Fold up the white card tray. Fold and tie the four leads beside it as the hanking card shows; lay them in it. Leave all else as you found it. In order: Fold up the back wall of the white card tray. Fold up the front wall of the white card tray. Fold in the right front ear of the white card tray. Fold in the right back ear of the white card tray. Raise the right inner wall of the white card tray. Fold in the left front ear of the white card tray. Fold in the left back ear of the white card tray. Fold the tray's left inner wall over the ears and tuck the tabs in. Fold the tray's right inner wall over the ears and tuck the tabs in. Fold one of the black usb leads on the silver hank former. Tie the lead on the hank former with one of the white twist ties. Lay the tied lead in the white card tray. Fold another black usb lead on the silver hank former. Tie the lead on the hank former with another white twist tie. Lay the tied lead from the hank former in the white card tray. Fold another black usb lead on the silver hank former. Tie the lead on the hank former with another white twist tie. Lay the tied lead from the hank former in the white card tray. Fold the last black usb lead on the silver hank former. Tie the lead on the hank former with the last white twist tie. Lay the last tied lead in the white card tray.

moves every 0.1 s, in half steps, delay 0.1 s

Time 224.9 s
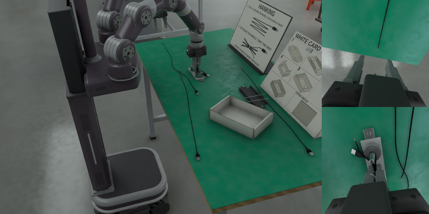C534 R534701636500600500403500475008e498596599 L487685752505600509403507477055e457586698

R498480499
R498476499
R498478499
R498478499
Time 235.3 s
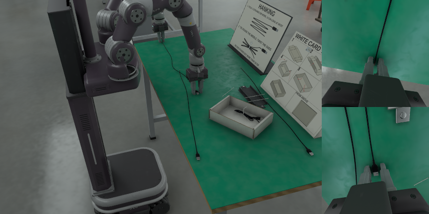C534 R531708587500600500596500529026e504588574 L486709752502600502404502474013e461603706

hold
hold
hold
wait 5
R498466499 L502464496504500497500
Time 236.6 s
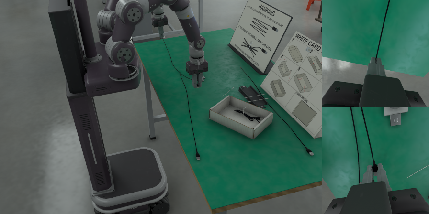C534 R531694587501600500596499529013e495576571 L487694751504600507404506474002e458589700

R499408502 L500404496506500496500
R499440502 L500440496504500497500
L499476497
R498496499
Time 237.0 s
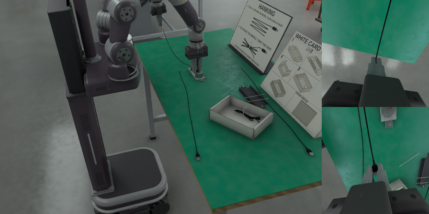C534 R530679587500600500596500529013e489569569 L486679750506599510404509474002e455581695

hold
B499500500
L497496496 B491500500
B477499500
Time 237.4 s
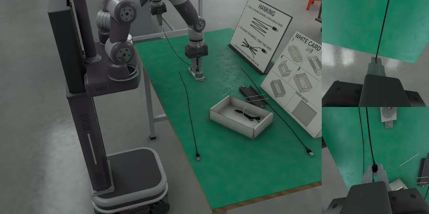C534 R530679588500600500596500529013e487569568 L486679751506599510404509474002e454581695

B462498500
B450497501
B444497501
B443497501
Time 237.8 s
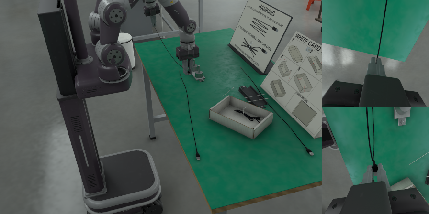C534 R511678581500600500596500529013e469568562 L466678745507599510404509474002e435580689

B448497500
B458498500
B473499500
hold
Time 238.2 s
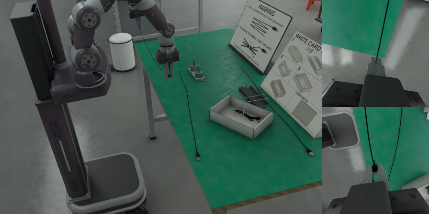C534 R493678576501600500596499529013e452569557 L449678739507599510404509474002e419581684

hold
hold
hold
hold
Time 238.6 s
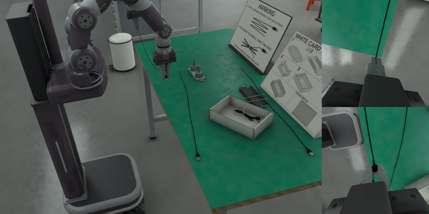C534 R495679576500600500596500529013e452569557 L450679740506599510404508474002e418581684

hold
hold
hold
hold
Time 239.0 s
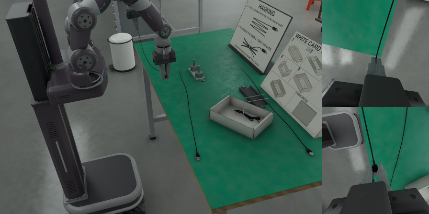C534 R494679576500600500596500529013e452569557 L450679739506599510404509474002e418581684

hold
hold
R540498483502504496500 L541496485502498496500
R584498467502508492500 L586498472504496493500
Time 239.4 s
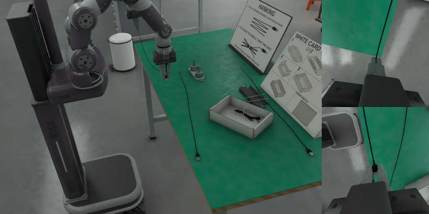C534 R494678576500600500596500529013e454569557 L450679739506599510404509474002e420581683

R608500456503510490500 L610498464505494491500
R609502455501510489500 L610500464504494488500
R605498457502510487500 L608498465505494487500
R604498459502510487500 L603498465505494487500
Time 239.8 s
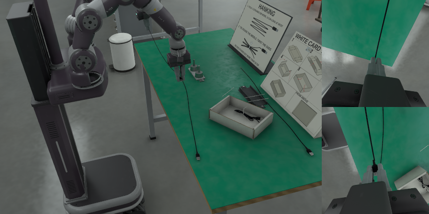C534 R516679568506600501597494522013e464575553 L473679733512598514406515470002e430584679

R605498457502510487500 L603496465504496488500
R600498459501510489500 L600498468504496488500
R564498472502506492500 L566498477
L523498490
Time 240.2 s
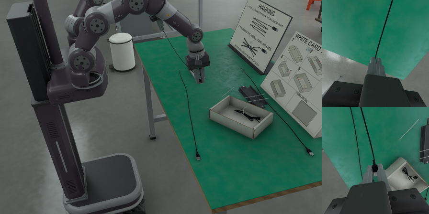C534 R538679560513599502598487515013e473583549 L495679726518597517408523467002e438589675

L499496497499500497500
R496496500
hold
hold
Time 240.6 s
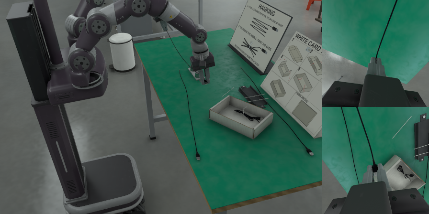C534 R538678560514599502598486515013e473583549 L494679726519597517409524467002e438588675

hold
R499500497 L498498499
L497498501
hold
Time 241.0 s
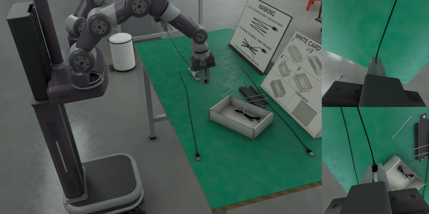C534 R538679560514599503598486515013e473583549 L495679726519597517409524467002e438589676

hold
hold
L498498499
L497498505
L495498509
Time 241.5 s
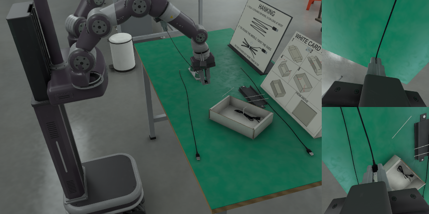C534 R538679560514599503598486515013e473583549 L495679727519597517409524467002e438589676

L495498511
L496496512
L499498497
hold
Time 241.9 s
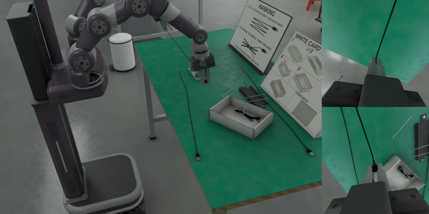C534 R538679560514599503598486515013e473583549 L494679728519597517409524467002e438590677

hold
L498496499
hold
hold
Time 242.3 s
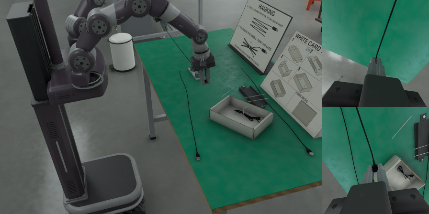C534 R538679560514599503598486515013e473583549 L494679728519597517409524467002e438589677

hold
hold
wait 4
R540502509502500492500 L540500509506500492500
R582506520503500481500 L582504520513500484500
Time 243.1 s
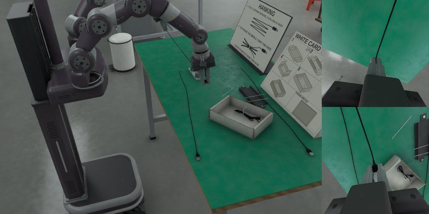C534 R539679560514599503598485515013e475584549 L495679728520597517409525467002e439591677

R600514524503500477500 L600512524515500480500
R592518522503500477500 L591518524513500480500
R558528514 L558528514
R522538505502500496500 L522538505502500496500
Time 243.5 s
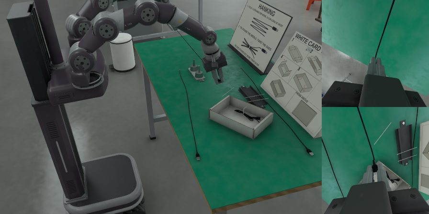C534 R558682565528596505595472514013e482595551 L514683733531592525412538470002e447603678

R498542499500500504500 L498542499499500502500
R488542496499500506500 L487542498498500504500
R480538494498500508500 L480538494497500505500
R477534493498500508500 L477534493496500507500
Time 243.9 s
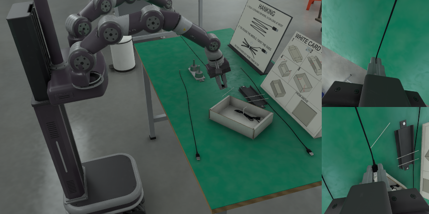C534 R558691565525597505596475514013e484601552 L514692733530592524412536470002e448609679

R477532493498500508500 L477530493496498507500
R480532494499500506500 L480530494495498504500
R488520496 L488520496498500504500
R495508497499500502500
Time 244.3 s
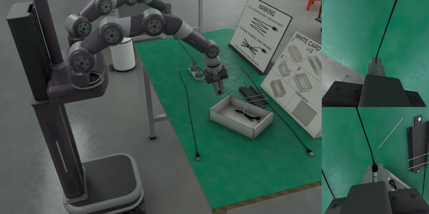C534 R554698564520598504597480515013e485604552 L510698732526594521411532468002e448612680

hold
hold
R498496499
hold
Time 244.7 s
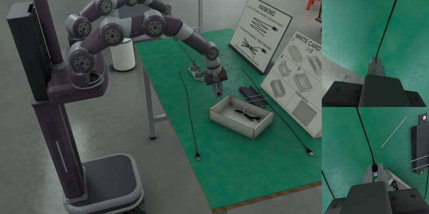C534 R554698564519598503597481515013e485604552 L510699732525594521410531468002e448612680

R498496499 L496498500
R496496498 L496496500
R496496498
hold
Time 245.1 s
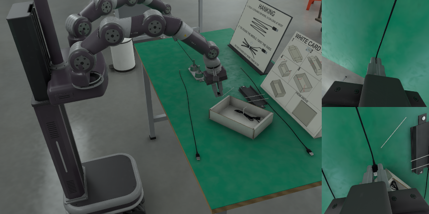C534 R554698564519598503597480515013e485604552 L510699732525594521410531468002e448611680

hold
R435498491502534514500 L480506494496494503500
R371496488503568529500 L465512489490490506500
R341492499503576529500 L463510488490490506500
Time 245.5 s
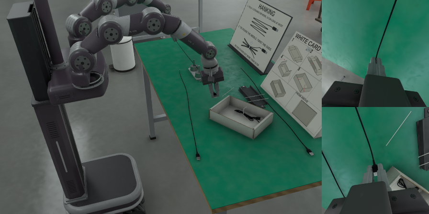C534 R542698563511599501599489492013e481597552 L507700731522596519411528464002e447611681

R341492517502568523500 L474506489494492504500
R348496539501564516500 L482508491495494504500
R356496557500564509500 L486508493495496504500
R365496575500564504500 L489504495
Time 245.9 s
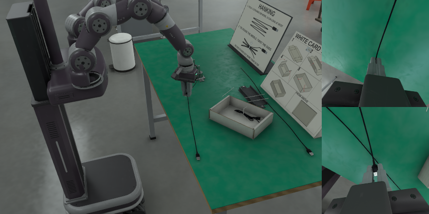C534 R507697572501600499581499442013e469585557 L502702730518597516412523459002e446610681

R373494590501564503500 L495500497
R387496606502566501500
R403496619502566501500
R421496632504566502500
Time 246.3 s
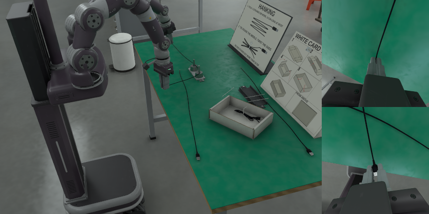C534 R487697591501600499552498414013e457580571 L502703730518597516412523459002e446610681

R439494642504566502500
R458490647504566502500
R478484653504566502500
R500478653507566499500
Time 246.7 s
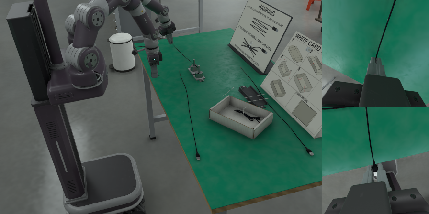C534 R478695625500600499501499400013e450584586 L502703730518597516412523459002e446610681

R520470650512566495500
R543454639522564491500
R563442627533564488500
R583432610539564486500
